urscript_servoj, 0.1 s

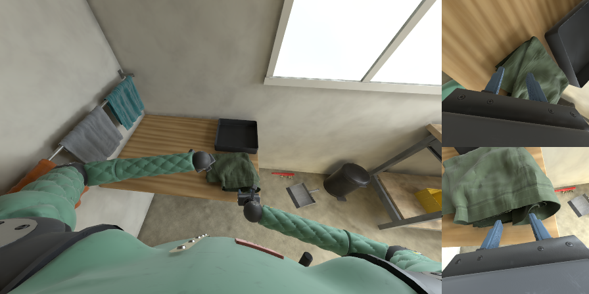R joints 13 44 -74 123 -21 -71 79, 471 -103 844, 70 7 -71, 10 -99 0, 56. L joints 38 46 -78 123 21 -81 118, 578 135 930, 43 1 -90, 59 -76 27, 47. Torso joints 933. Base. Head 6 52. Camera 135 8 1685, 61 6 -79, 10 -100 0
servoj([0.2242, 0.7600, -1.2845, 2.1463, -0.3598, -1.2343, 1.3773]) # right
rq_move(124) # right
servoj([0.6707, 0.8029, -1.3624, 2.1552, 0.3730, -1.4163, 2.0562]) # left
rq_move(146) # left
set_torso([0.933])
set_base([0.000, 0.000, 0.0000])
set_head([0.0983, 0.9016])

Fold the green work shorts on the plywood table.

servoj([0.2289, 0.7562, -1.2812, 2.1322, -0.3537, -1.2232, 1.3767]) # right
servoj([0.6612, 0.8333, -1.4344, 2.1959, 0.2455, -1.3774, 1.9933]) # left
rq_move(142) # left
set_base([0.000, 0.000, 0.0002])
